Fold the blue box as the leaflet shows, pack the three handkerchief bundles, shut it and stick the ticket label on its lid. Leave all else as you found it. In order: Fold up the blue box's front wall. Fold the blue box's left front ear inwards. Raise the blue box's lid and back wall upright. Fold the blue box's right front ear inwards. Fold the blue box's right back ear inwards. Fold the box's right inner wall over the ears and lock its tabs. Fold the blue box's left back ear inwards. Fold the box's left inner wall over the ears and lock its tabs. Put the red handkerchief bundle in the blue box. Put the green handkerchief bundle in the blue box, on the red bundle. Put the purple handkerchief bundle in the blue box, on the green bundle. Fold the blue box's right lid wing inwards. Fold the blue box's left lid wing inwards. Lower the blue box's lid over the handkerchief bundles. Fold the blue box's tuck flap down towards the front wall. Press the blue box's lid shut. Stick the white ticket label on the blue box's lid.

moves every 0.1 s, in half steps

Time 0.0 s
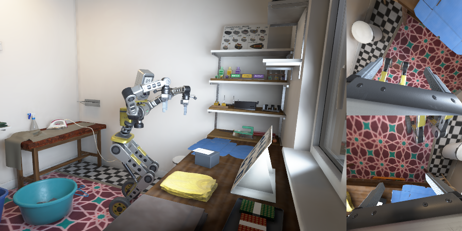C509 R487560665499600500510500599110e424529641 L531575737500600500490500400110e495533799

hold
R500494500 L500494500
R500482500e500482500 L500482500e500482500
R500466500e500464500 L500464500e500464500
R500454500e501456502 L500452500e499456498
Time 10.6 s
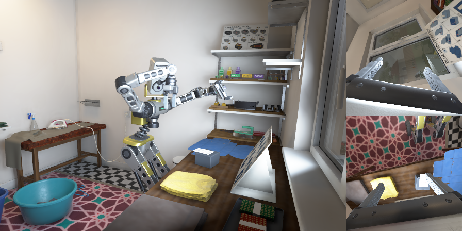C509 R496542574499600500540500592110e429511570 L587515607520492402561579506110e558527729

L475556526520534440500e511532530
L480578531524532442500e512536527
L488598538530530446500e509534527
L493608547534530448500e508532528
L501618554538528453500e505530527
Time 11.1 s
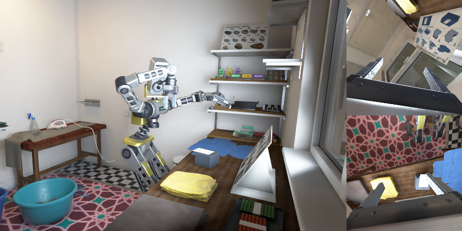C509 R496542575499600500540500592110e429511570 L583540618492516402593536498110e561536738

L508624562543526457500e504528525
L514626569545524461500e503528523
L520624577545522465500e500522525
L524620584548518470500e499522523
L526612588547516473500e500522521
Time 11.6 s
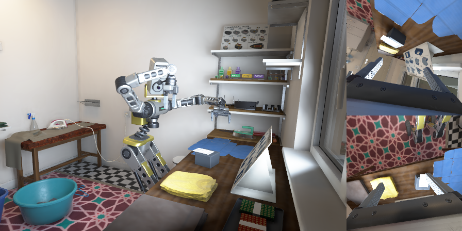C509 R496542575499600500540500592110e429511570 L588575639486560421599506487110e562544745

L527602590544514477500e500522518
L527590590542512480500e499516516
L525576586539510484500e499514514
L523566583536508488500e497512515
L522554576533508489500e498508510
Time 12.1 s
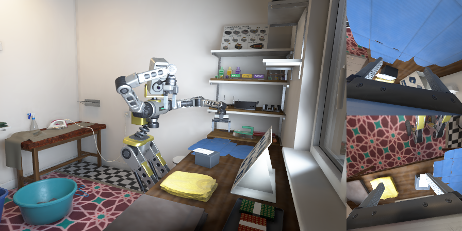C509 R496542574499600500540500592110e429511570 L595597663491586450597497477110e561549751

L519544567529506491500e499510507
L514536556524504494500e499512507
L510526545518502495500
L508518532514502497500
L506510520
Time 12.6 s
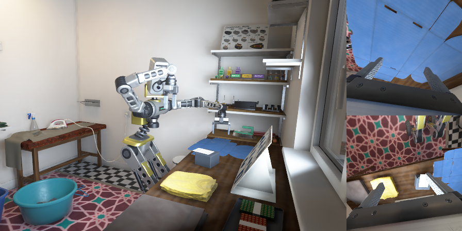C509 R496542575499600500540500592110e429511570 L598605676493594467596497473110e560550753

L502504508504500498500
hold
hold
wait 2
R499500498500502500500
R495504496501506497500
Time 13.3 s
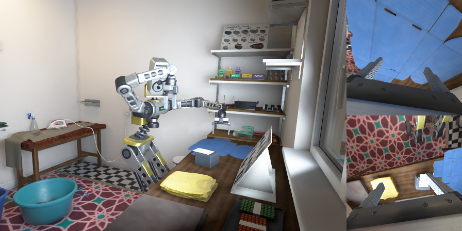C509 R496542574500600500541500591110e429511570 L599605677494595468596497473110e560550753

R493508490501512497500
R490510485503518496500
R488512481503522494500e476518497
R484518479503526492500e470522495
R482522478505532493500e470530491
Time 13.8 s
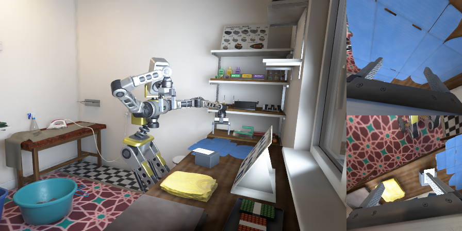C509 R493546570506600502559495581110e423516569 L598605677494595468596497473110e560550753

R484528479507534492500e471538488
R487534480509536491500e471544488
R491538482511538490500e473550487
R495544487513540491500e478556484
R502548495516540492500e482562482
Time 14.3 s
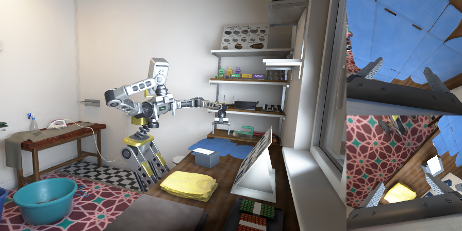C509 R490557565516598509583481553110e415529565 L598605677494595468596497473110e560551753

R511550503516538492500
R522550511516536492500
R531550520519534492500e510564481
R541548530519530492500e520568478
R547542543519528492500e533564476
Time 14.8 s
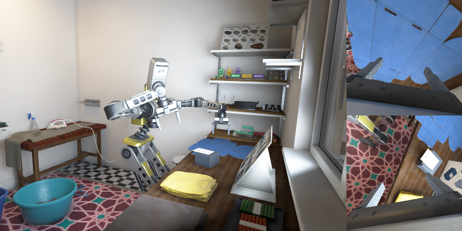C509 R499570571528594518593468519110e417548559 L598605677494595468596497473110e560550753

R554534555518524495500e545560479
R559528566518520495500e557550479 Le499496498
R561522574515518494500e563538483
R559512582512516496500e569524484
R553506587510512497500e575516488
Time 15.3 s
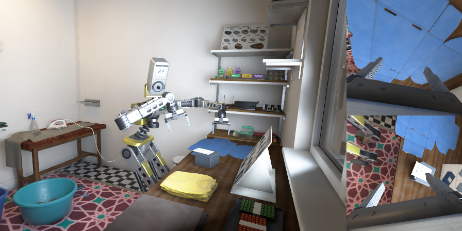C509 R515577591536590525593464498110e433561554 L598605677494595468596497473110e560550753

R547502590507510496500e578502493
R541500591505508497500e577492496
R532498591503506496500e574482499
R523498587500506496500e573474505
R515500580498506496500e566468506
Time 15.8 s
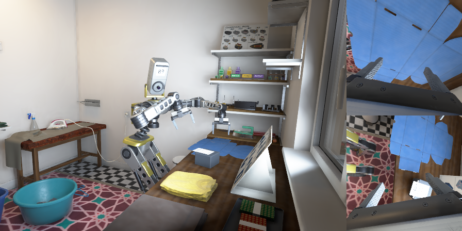C509 R524577616540589524592461490110e455558554 L598605677494595468596497473110e560550753

R509502572496504497500e561460513
R502504564494504497500e555456514
R500506556494504497500e550456519
R497508547494504497500e542456519
R493510538494504497500e533458519
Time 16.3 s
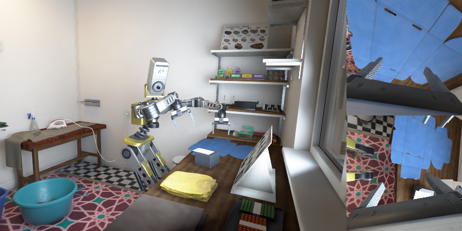C509 R524579631543589516590458489110e470546558 L598605677494595468596497473110e560550753

R492510531494504497500e527460517
R494510523495504498500e523464517
R495508516495504498500e517468516
R495506512495504498500e515478512
R496504509e510482511
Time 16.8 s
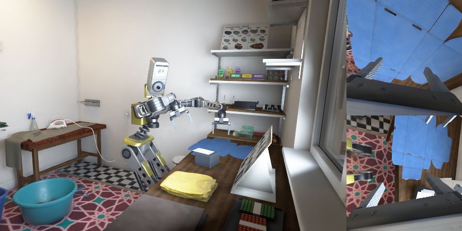C509 R523581637546588509589455488110e477537562 L598605677494595468596497473110e560550753

R498504505497500499500e505488504
Re502494504
R498502501500500500500
hold
hold
hold
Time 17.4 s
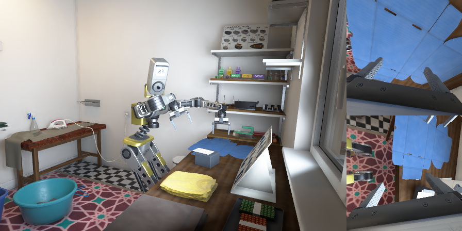C509 R522581637546588509588455488110e477535563 L598605677494595468596497473110e560551753

R530516536502508499460 L502508499501500502460
R559534573504516495500 L500514500501500502460
R560548593506518495500 L501522502500500500460
R546556600508520494500 L500522500500500500460
R533566605508524494500 L499522498500500500460
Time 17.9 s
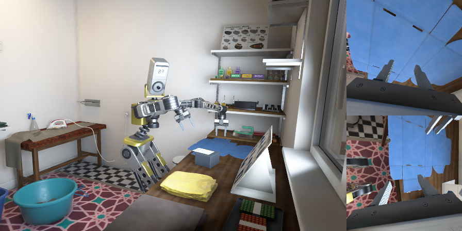C509 R534591656550586505584453474070e501536581 L598609677493595468596498473041e561552753

R524572605507524492500 L502524499500500500460
R514564595507520492500e565532615 L500520500
R509552577506518495500 L500514500
R504528543504510495500 L500508500
R502510512
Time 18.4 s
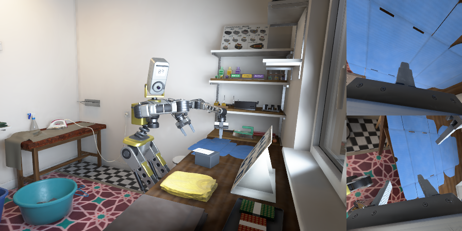C509 R538606678555583500576450458070e517544608 L599614677493595468596498473000e561554752

R500500500
hold
L500504500
R500500500 L502524499
L502548499
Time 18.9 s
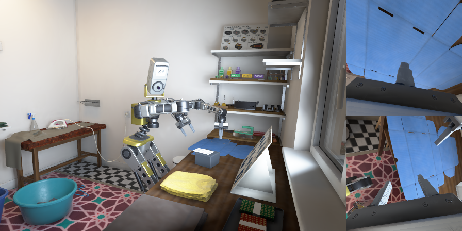C509 R538606678556583501575450458070e517544608 L599616676493595468596498473000e561555752

L502556499499500498500
L500552500
L500540500
R500502500 L501528502
R502508499 L503518505508500503500
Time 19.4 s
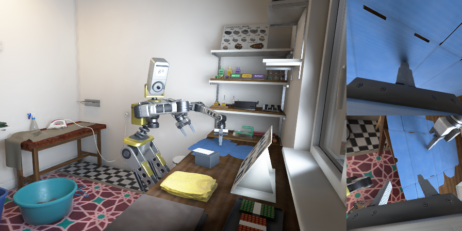C509 R538606678556583501575449458070e517544608 L599627676494594468596497473000e561560751

R507524496498500496500 L504518512516500505500
R516556492495500491500 L504518512514498504500
R520578492493500488500 L504518512
R515554494495500491500
R504518500 L503518510503500501500
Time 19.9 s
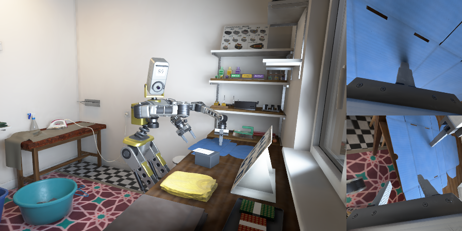C509 R541619676562579498571443460070e518551611 L599627677492596474596501473000e562560748

hold
hold
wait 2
R504500500
hold
R504502500
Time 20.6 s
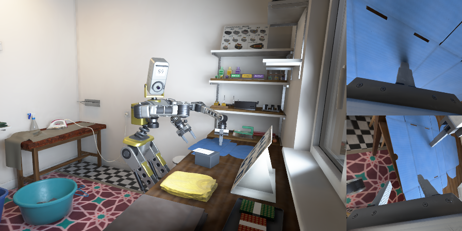C509 R541619676562578498571442460070e518551611 L599627677492596474596501473000e562560748

hold
hold
hold
R515524490
R528546481
R535546477
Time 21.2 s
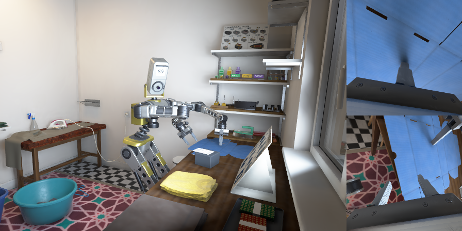C509 R544623675562579497571442460070e518554609 L599627677492596474596501473000e562560748

R536532479
R531506481
R523480488
R520454492e494462489
R525438487
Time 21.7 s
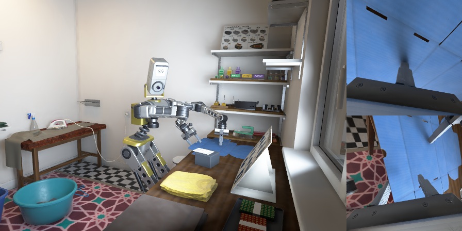C509 R551623670561579498572443460071e517551605 L600627677492596474596501473000e562560748

R537436480501502502500
R552444475502502504500
R565462468505502506500
R567482465508502511500
R566498463508502516500
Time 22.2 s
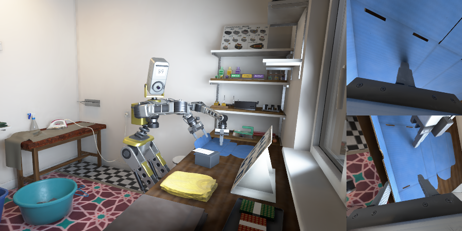C509 R563612663555584501576451458071e513544597 L601627677493596474596499473000e562560748

R563512465508500516500
R554526469509500513500
R545536474507502512500
R534542480504502512500
R524544485504500512500
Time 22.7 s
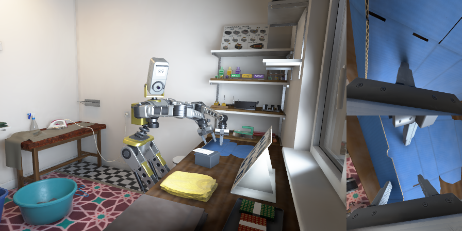C509 R576617657542590508582466454070e513550595 L600627677493596474596499473000e562560748

R518546486505500509500
R518550486502500508500
R516548487
R512544489
hold
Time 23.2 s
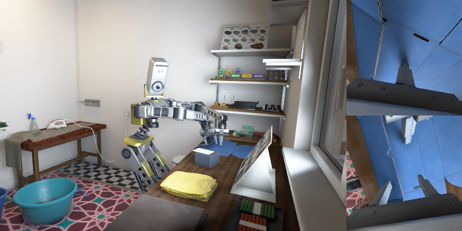C509 R577619656535593514585475454070e513554595 L600627677493596474596499473000e562560748

hold
R511546490
R509552491
hold
hold
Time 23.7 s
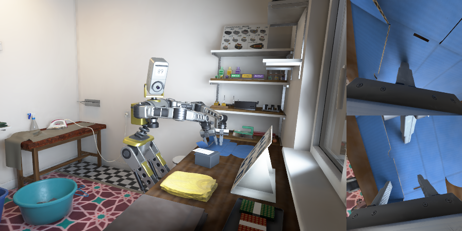C509 R578621656535593514585475453069e513555595 L600627677493596474596499473000e562560748

hold
hold
R495512498
R486488503494502497500
R473470512
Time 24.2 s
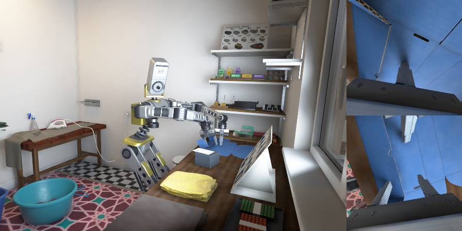C509 R577620656536592512584473453070e513553595 L600627677493596474596500473000e562560748

R461460520500500500500e495464494
R446476531507500514500
R438498537515500524500
R447520541522498520500
R461532538523498510464
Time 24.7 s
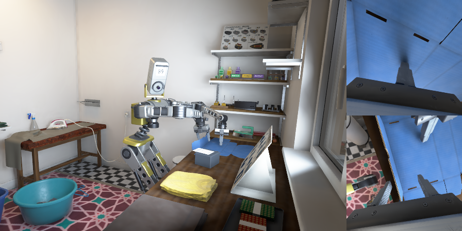C509 R563616664525594521587488451070e512552593 L600627677493596474596500473000e562560748

R477530530518498504500
R490522519511498503500
R496512509505500502500
hold
hold
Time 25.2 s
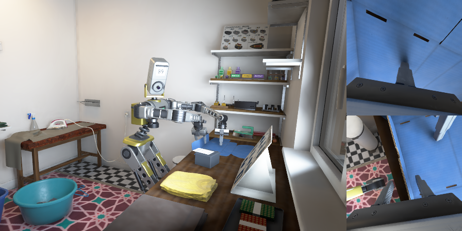C509 R559621669523592531587495451043e511557591 L600627677493596474596500473000e562560748

hold
R502502499500500500466
hold
hold
hold
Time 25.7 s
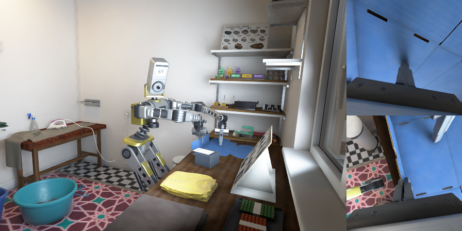C509 R560621669524592530587493452003e511557591 L599627677492596474596501473000e562560748

hold
hold
L500492509
L499464516
L498436530499504498500
L495428555498512496500
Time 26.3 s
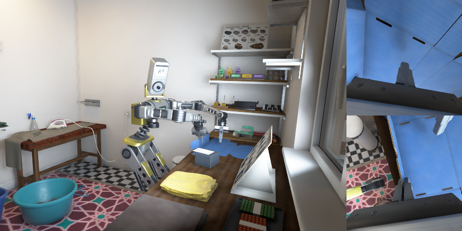C509 R560621669523592530587494452002e511556591 L599620681492596475596501472000e561556752

L492432592496520493500
L484436617495526491500
L468454612495522494500
L450474594499514498500
L425490580504508503500
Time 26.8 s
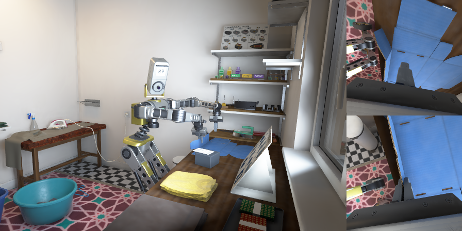C509 R560621669523592530587494451002e511557591 L592606709493596473589494455000e547553777

L406502570507502505500
L413510557508500507500
L429520542508500507500
L455552526
L481576512
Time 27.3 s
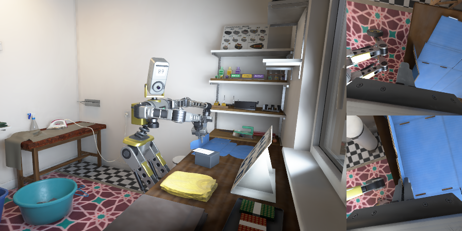C509 R560621669523592530587494451002e511557591 L572611722489597479589500454000e533555791

L514558506499500503500
L547524503e525496483
Re503498501 L576506494496500502500e543492466
L594500480493500504500e557496450
L585498455493500504500e560502437
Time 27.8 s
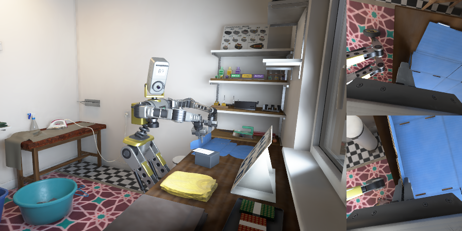C509 R560621669523592530587494451002e511556591 L586619721486596475589501454000e542555783

L559496433492500502500e555500437
L523496415491500505500e542500446
L491496410492500506500e531502456
L463498420493500508500e518502475
L442502442495500512500
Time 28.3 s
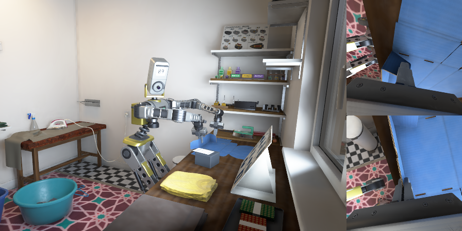C509 R560621669523592530587494450002e511556591 L590618700480593469589503454000e553556770

L439502466496498509500
L448494487495498507500
L474464498490500503500
L508440498487500498540
L547446487482500496540
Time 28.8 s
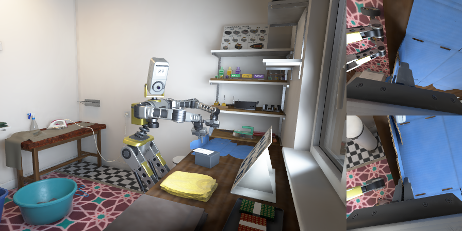C509 R560621669523592530587494451002e511556591 L581611695477590462589503454000e550555773

L580466476479500495540
L598484467480500497529
L597492465481500499500e538506435
L560500477
L520500492
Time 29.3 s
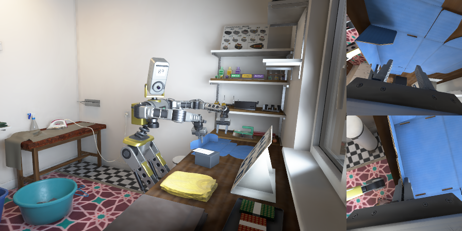C509 R560621669523592530587494451002e511556591 L603606688479583448589494454060e558556761

L502502499499500498500
hold
hold
R495474503504496507500 L500496504503488510510
R491442505507492514500 L500490509506478520500
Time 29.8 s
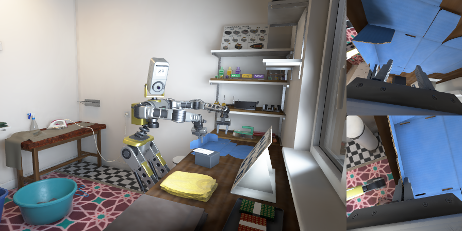C509 R559619669521593532588497452002e511556591 L603605688478582448590496457070e558556761

R488424504508490516500 L499486512508468528500
R482424505508488516500 L498486513509460534500
R480424504507488514500 L499484514511452537500
R477426503506490515500 L499480516513446543500
R472434494506490515500 L499478516514440549500
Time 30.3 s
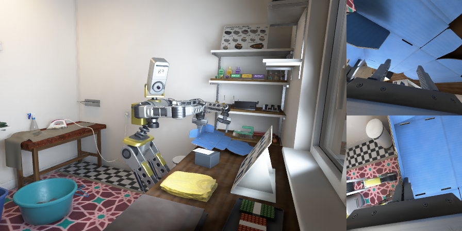C509 R554598670503592539591514461002e510549590 L603601692474579445595530498070e557554762

R467438485506490515500 L499480516515434553500
R464442474506490515500 L502478517516432557500
R459446465505490513500 L502478517516430560500e492486511
R455450462504490512500 L501478515515430558500
R454452463504490512500 L501478515514434556500
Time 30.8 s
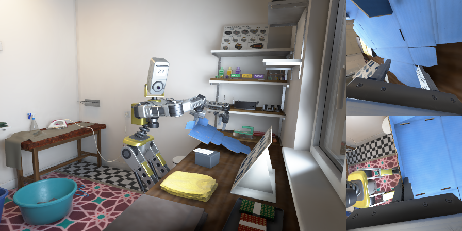C509 R543582662487589544592527471002e505545584 L603595696471572437548568556070e555551765

R453456462502490512500 L500480513510440553500
R451460458502490512500 L500482513505446549500
R446464454503490510500 L499482512502456542500
R443470451502490508500 L500484509499464537500
R443476451502490508500 L499486507495472530500
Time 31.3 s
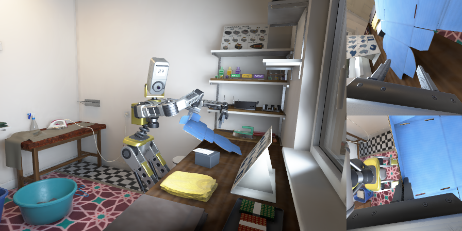C509 R529571650475586544591536481002e497544574 L603589700473562427485573567070e552551770

R449480455501490506500e464496469 L498492505490480523500
R467488472500494504500e475490482 L496498502483486516500
R487494489499498503500e489496492 L497512499474492511500
R496498497 L495546494460494514500
L495576491449494515500
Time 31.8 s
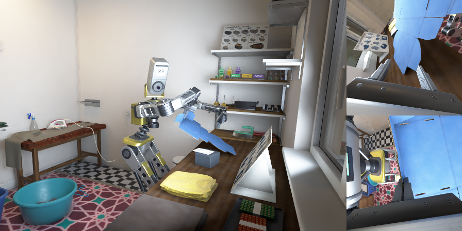C509 R521568644470585543591539486002e491543570 L602593700474540412464580547070e550558773

L496584493448492514500
L496574493455492513500
L498544496472494508500
L499516498
hold
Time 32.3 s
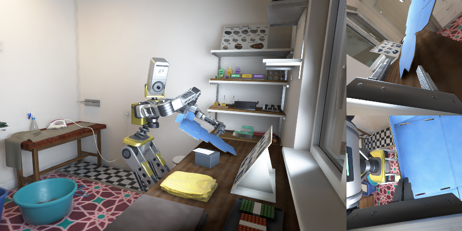C509 R521568644470585543591539486002e491543570 L601608698477507403455587517070e551574768

hold
hold
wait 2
R497500499
hold
hold
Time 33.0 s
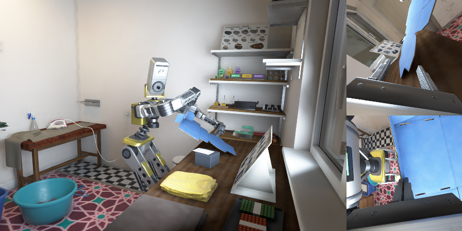C509 R521568644470585543591539486002e491543570 L601608698476507403455587518070e551573768

hold
L490506472496500497500e501498497
L479512443495498496500e504502495
L480510427496498497500
L485504424
